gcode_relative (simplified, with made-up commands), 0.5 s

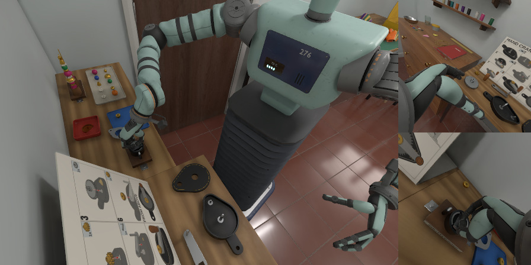R 523 -231 41, -10 2 -99, 96 -27 -10, 0, tips 15 31 90, 16 45 92, 5 37 54. L 340 323 154, 54 -71 -45, -72 -67 19, 81, tips 13 10 103, 18 -89 104, 3 -89 105. Base. Camera 682 184 601, -50 -42 -76, -71 70 8

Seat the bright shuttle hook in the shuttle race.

T1 G91 G1 X0.6 Y0.5 Z-2.7 A-1.8 B-5.8 C0.8 S0.0
